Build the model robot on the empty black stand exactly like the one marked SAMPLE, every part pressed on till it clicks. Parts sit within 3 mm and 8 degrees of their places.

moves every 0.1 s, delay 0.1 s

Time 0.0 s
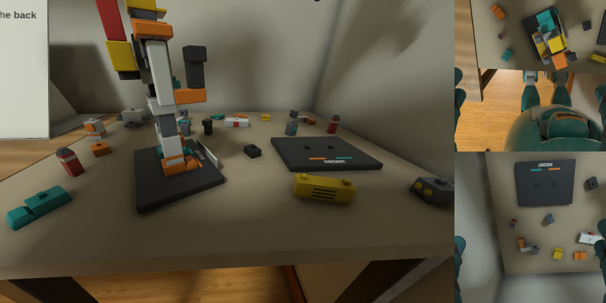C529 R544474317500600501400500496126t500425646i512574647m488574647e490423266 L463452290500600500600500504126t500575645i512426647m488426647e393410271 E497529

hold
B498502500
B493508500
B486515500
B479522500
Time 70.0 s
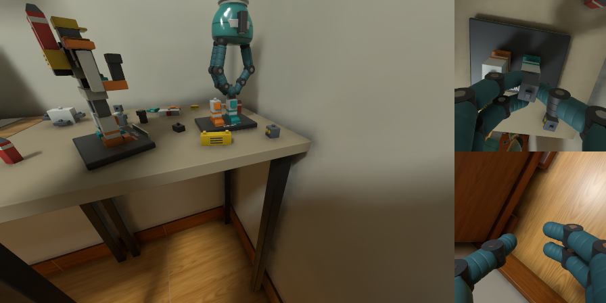C529 R558660176504579438423542548025t500478645i512521647m488521647e539544231 L498511346500600499589500545006t500513644i512486646m488492644e439440301 E497529

L500500500t500493498i500509497m500503499
L500503500t500501500i500501500m500499500
L500504500t500502500i500498500m500498500
Lt500503500i500497500m500496500
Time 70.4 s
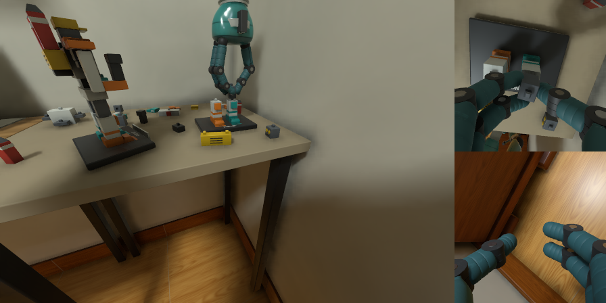C529 R558660176504579438423542548025t500478645i512521647m488521647e539544231 L498511347500600499589500545008t500514644i512485647m488492644e439441302 E497529

L500499500t500503500i500496500m500495501
L500491500t500506500i500495500m500491501
L498480500500501500500t500505501m500491502
L495470500500503500500t500504501m500492502
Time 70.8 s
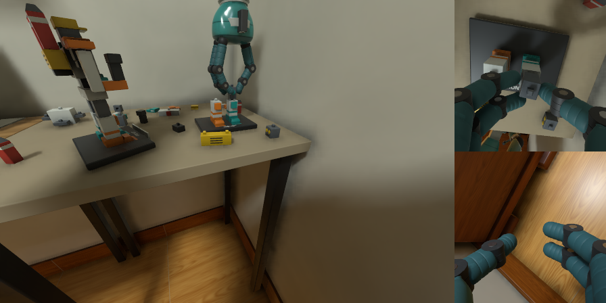C529 R558660176504579438423542548025t500478645i512521647m488521647e539544231 L498508346500600499589500545018t500519644i512481647m488486645e439439301 E497529

L483470499500511499500t500503501i500498500m500494501
L464479499500525499500
L449490499500535500500e455492494
L446498499500538500500
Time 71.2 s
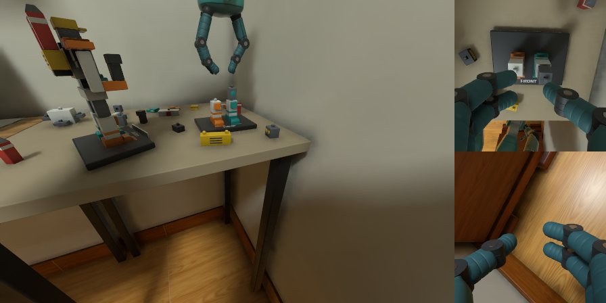C529 R558660176504579438423542548025t500478645i512521647m488521647e539544231 L487498346501600500598499520026t500522645i512478647m488479646e425433299 E497529

L445502499500540500500
L445504499500541501500
L445503499500540501500
L445502498500540500500
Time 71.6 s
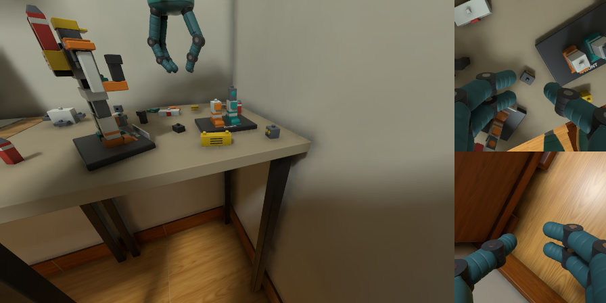C529 R558660176504579438423542548025t500478645i512521647m488521647e539544231 L462498346500600500592499460027t500522645i512478647m488478646e405436294 E497529

L446502498500540500500e464504483
L446503499500541501500e468503482
L448508499500539501500
L453515499500533500500
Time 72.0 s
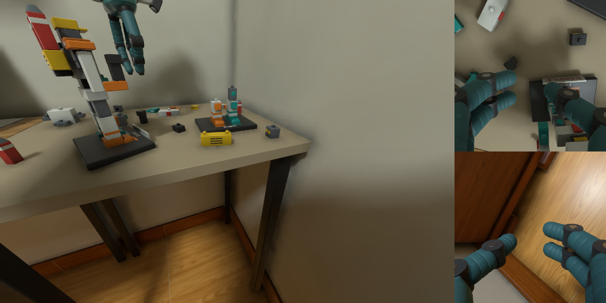C529 R558660176504579438423542548025t500478645i512521647m488521647e539544231 L438500345500600500552500415027t500522645i512478647m488478646e390438286 E497529

L465523499500523500500
L482528500500512501500
L495527500
L500522501
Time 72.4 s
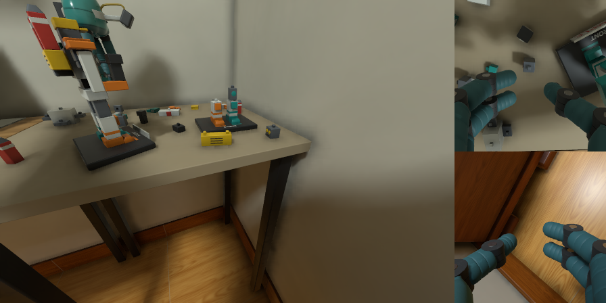C529 R558660176504579438423542548025t500478645i512521647m488521647e539544231 L426510345500600500526500403027t500522645i512478647m488478646e385444283 E497529

L500513500
L500505500
hold
L500500500
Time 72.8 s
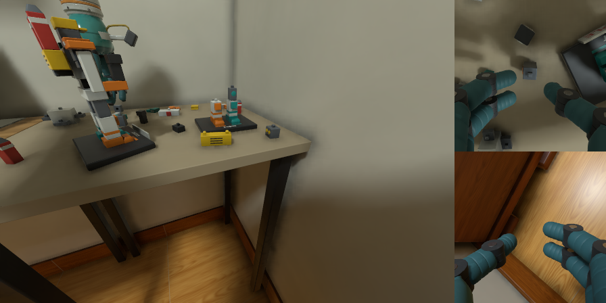C529 R558660176504579438423542548025t500478645i512521647m488521647e539544231 L426515345500600500526500403027t500522645i512478647m488478646e385445284 E497529

hold
L500505500
L500514500
L500521500
L500524500e501506502
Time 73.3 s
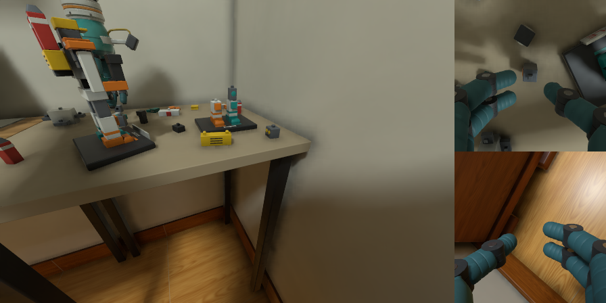C529 R558660176504579438423542548025t500478645i512521647m488521647e539544231 L426519345500600500526500403027t500522645i512478647m488478646e385448284 E497529

L501521500
L501514500
L500509499
hold
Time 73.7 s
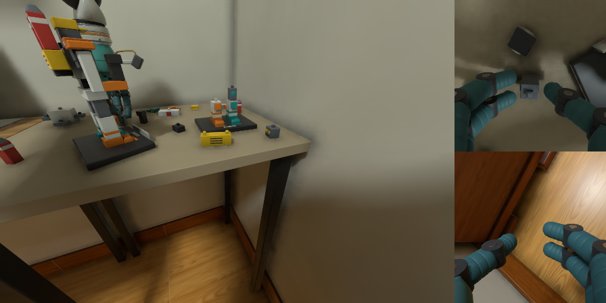C529 R558660176504579438423542548025t500478645i512521647m488521647e539544231 L426527345500600499526499403027t500522645i512478647m488478646e385450285 E497529

hold
Lt500496500i500505500m500504500
Lt500495500m500510500
Lt500495500i500505500
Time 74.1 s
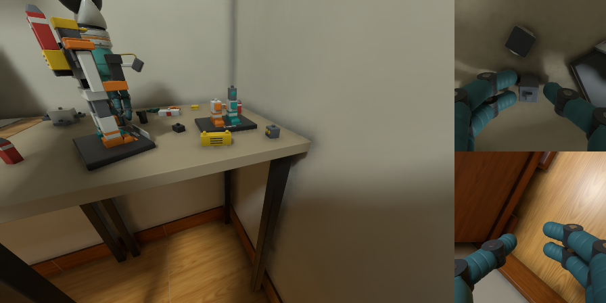C529 R558660176504579438423542548025t500478645i512521647m488521647e539544231 L426527344500600500526500403021t500520645i512481647m488481646e385450285 E497529

Lt500495500i500506500m500505500
Lt500495500i500505500m500504500
Lt500499500i500501500m500501500
Lt500496498i500502498m500505498
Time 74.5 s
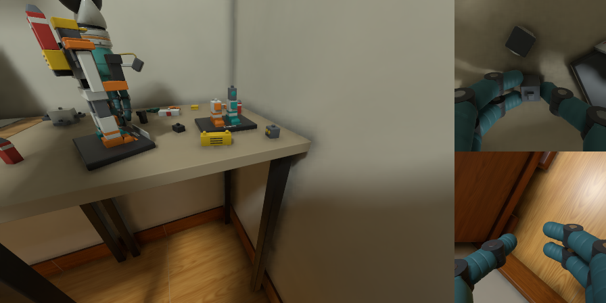C529 R558660176504579438423542548025t500478645i512521647m488521647e539544231 L426527344500600500526500403014t500517646i512485647m488486647e385450285 E497529

Lt500493496i500505497m500507497
Lt500491496i500506497m500508497
hold
hold
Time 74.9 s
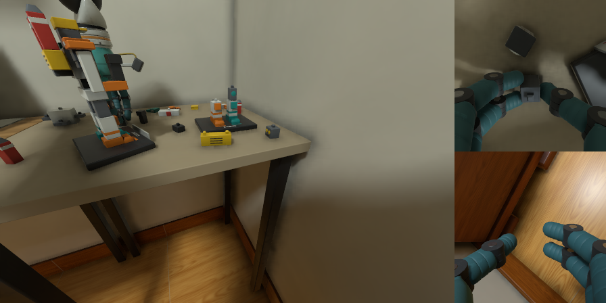C529 R558660176504579438423542548025t500478645i512521647m488521647e539544231 L426527344500600500526500403013t500516645i512486646m488487646e385450285 E497529

L500493500
L500483500
L500471500
L500462500
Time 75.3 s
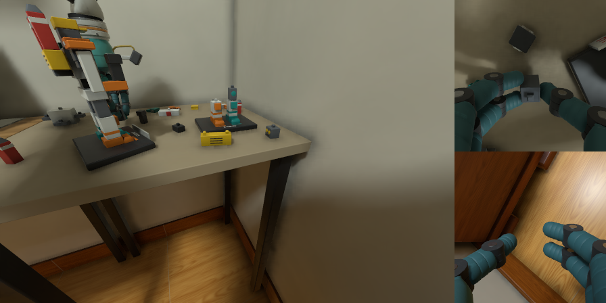C529 R558660176504579438423542548025t500478645i512521647m488521647e539544231 L426520345500600500526500403013t500516645i512486646m488487646e385447284 E497529

L501452500499498500500
L503448500499493500500
L512457499500477500500e508479500
L521472499500462499500e512483504
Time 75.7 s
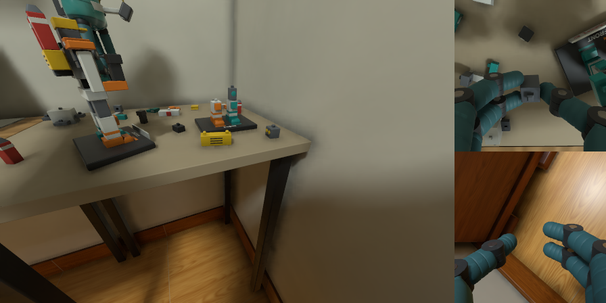C529 R558660176504579438423542548025t500478645i512521647m488521647e539544231 L427502345500600500535500406013t500516645i512486646m488487646e385441283 E497529

L528485499499455499500e515489508
L531496499499453500500e517493510
L531501500499453500500e517495510
L531505499499452499500e517496510
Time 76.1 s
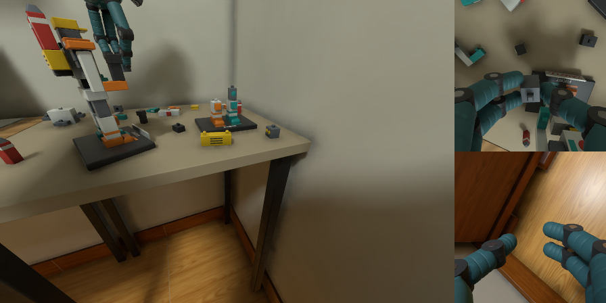C529 R558660176504579438423542548025t500478645i512521647m488521647e539544231 L441496344501600499590499457013t500516645i512486646m488487646e393435287 E497529

L530506499499453499500
L531508499499453499500
L530508499499453500500
L531507499499453500500
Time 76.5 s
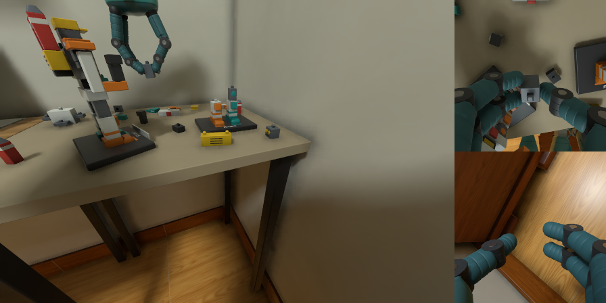C529 R558660176504579438423542548025t500478645i512521647m488521647e539544231 L455500344502600498596498527013t500516645i512486646m488487646e401434291 E497529

L531507499499453499500e521495508
L530508500499452499500e522494507
L530508500498453500500e524497508
L530507499498453500500e524497507
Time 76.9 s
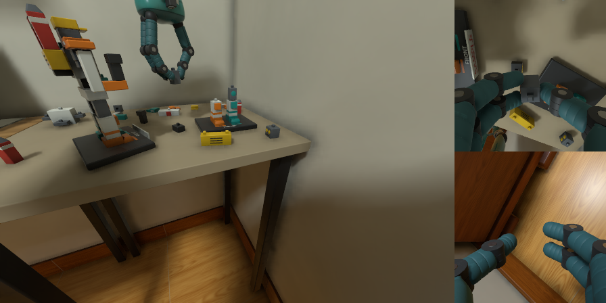C529 R558660176504579438423542548025t500478645i512521647m488521647e539544231 L468503343503600498555500584013t500516645i512486646m488487646e411432295 E497529

L529507499498454500500i500505499m500508497e524497506
L529507499498456499500e524496505
L527507499499463499500e523498505
L525506499499471500500
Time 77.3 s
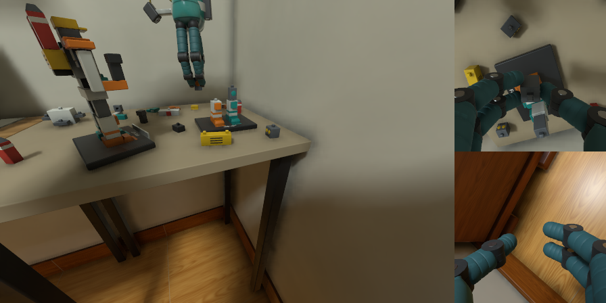C529 R558660176504579438423542548025t500478645i512521647m488521647e539544231 L481506343505600498493502600013t500516645i512486646m488487646e422431297 E497529

L521506499499481500500
L516504500500491500500
L508502500500497500500
hold
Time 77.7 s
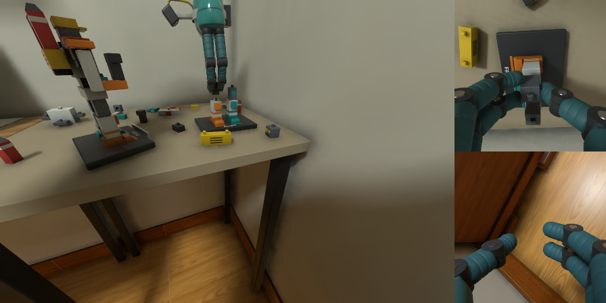C529 R558659176504579438423542548025t500478645i512521647m488521647e538544231 L488508343504600498475503597013t500516645i512486646m488487646e428431298 E497529

L500500500
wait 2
L500502500499500501500
L500505501498500502500
L500507501
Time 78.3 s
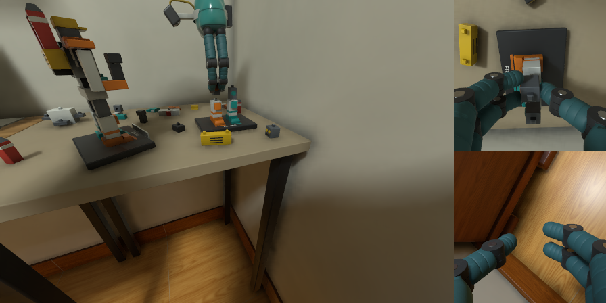C529 R558659176504579438423542548025t500478645i512521647m488521647e539544232 L488508343504600497475504597013t500516645i512486646m488487646e429432299 E497529

L500506501
L500506500
L500505500
L500503500
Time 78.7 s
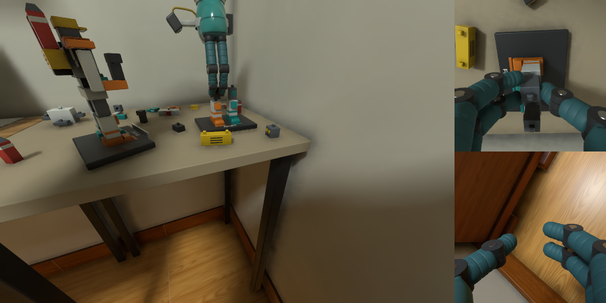C529 R558659176504579438423542548025t500478645i512521647m488521647e538544231 L488511343503600497475504597013t500516645i512486646m488487646e430434299 E497529

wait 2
L500501500t500487495i500508497m500512495
L500501500500501500500t500484494i500511496m500514494
L500505500t500484493
L500510500m500515494
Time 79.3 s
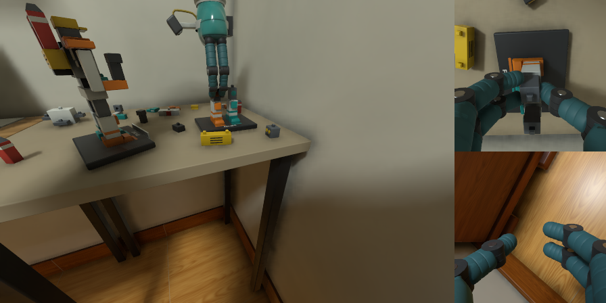C529 R558659176504579438423542548025t500478645i512521647m488521647e538544232 L488511343503600497476504597011t500515645i512486646m488487646e430434299 E497529

L500511499
hold
L500504499
L500499499i500511496m500513495
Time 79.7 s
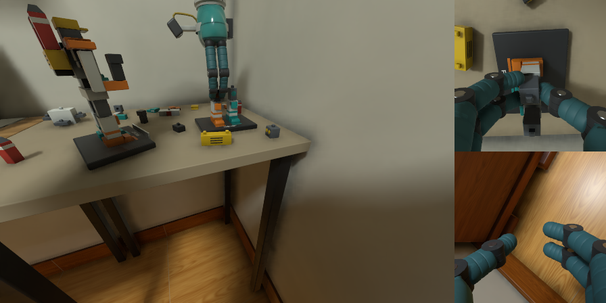C529 R558660176504579438423542548025t500478645i512521647m488521647e539544232 L488512343503600497476503597011t500515644i512486646m488487646e430434300 E497529

L501499500
L501499500
hold
hold
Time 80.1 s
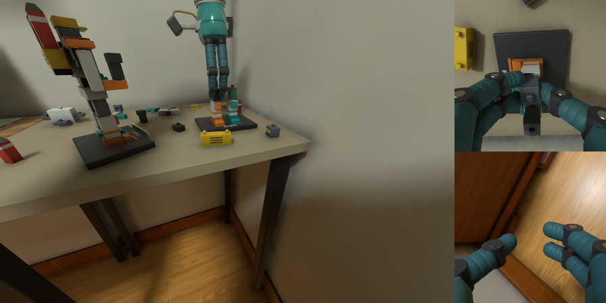C529 R558659176504579438423542548025t500478645i512521647m488521647e538544232 L488511343503600497476504597011t500515644i512486646m488487646e430434300 E497529

L501498500t500489496i500508497m500510497
L500496500t500487495i500509496m500511496
L500496500t500485494i500511496m500512495
Lt500484493m500513495
hold
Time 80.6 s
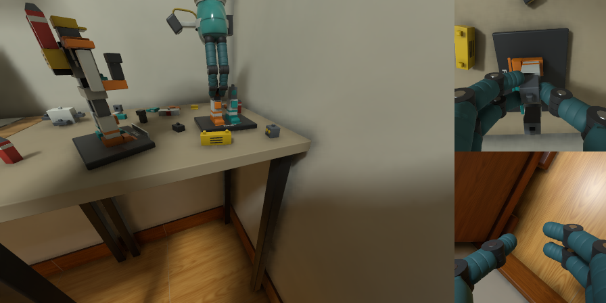C529 R558659176504579438423542548025t500478645i512521647m488521647e538544231 L488511343503600497476504597011t500515645i512486646m488487646e430433299 E497529

hold
L500501500t500492497i500506498m500507498
L500502500t500501500i500501500m500501500
L500502500t500502500i500499500m500499500
L501500500t500503500i500497500m500497500
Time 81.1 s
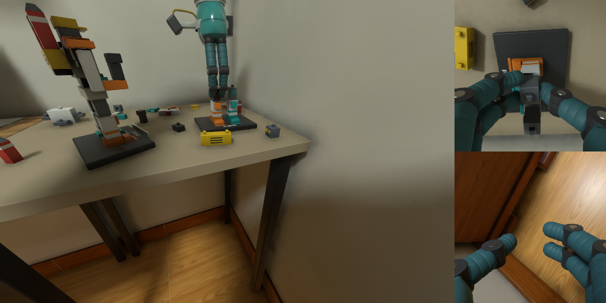C529 R558659176504579438423542548025t500478645i512521647m488521647e539544231 L488511343503600497476504597014t500517645i512485647m488486647e430434299 E497529

L501493500t500503500i500496500m500496500
L500485500500501500500t500505500i500494500m500493500
L497476502500507500500
L493472504501515500500
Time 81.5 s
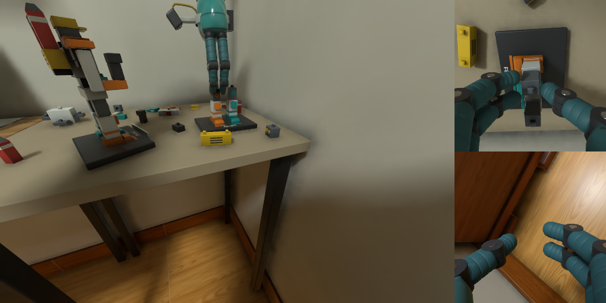C529 R558659176504579438423542548025t500478645i512521647m488521647e538544231 L488507343503600497478504598023t500521645i512481647m488481647e429431299 E497529

L487480508501528499500t500507500i500492500m500491500
L482493511501540499500
L481502513502545500500
L482506513502547500500
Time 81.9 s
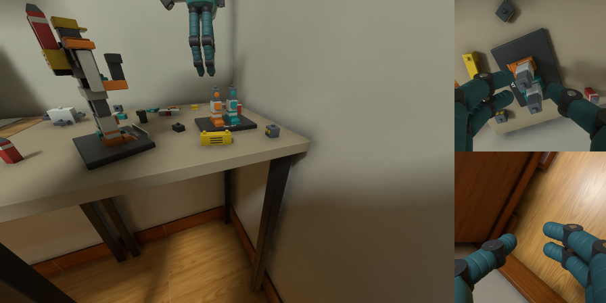C529 R558659176504579438423542548025t500478645i512521647m488521647e539544231 L482500347503600497526502597037t500527645i512473647m488473647e425433299 E497529

L482508512501547500500e493510502
L481508512501547499500e492508501
L481508512502547499500
L482509512502547500500
